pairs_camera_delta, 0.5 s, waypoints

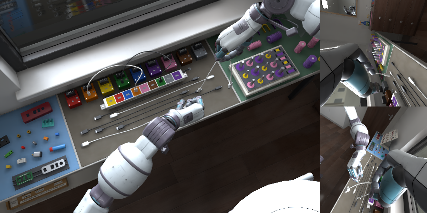R 224 -163 1027, 0 37 93, -93 33 -13, 0, tips 24 50 134, 28 65 136, 9 56 79. L 112 -18 1219, -1 -46 89, -98 19 9, 13, tips 21 -34 153, 23 -82 155, 9 -54 93. Base. Camera 1299, 0 -37 -93

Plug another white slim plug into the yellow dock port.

R: position x=-9 y=-26 z=-14 rotation rx=+0.0 ry=-0.7 rz=-1.8 thumb thumb_x=+1 thumb_y=+11 thumb_z=-6 index index_x=+2 index_y=-11 index_z=-6 middle middle_x=+0 middle_y=+0 middle_z=+0 | L: position x=+79 y=-47 z=+10 rotation rx=+0.0 ry=+1.1 rz=+1.6 grip=+1 thumb thumb_x=+0 thumb_y=+0 thumb_z=+0 index index_x=-1 index_y=+0 index_z=+0 middle middle_x=+0 middle_y=+0 middle_z=+0 | base forward=+0 left=+0 turn_left=+0.0
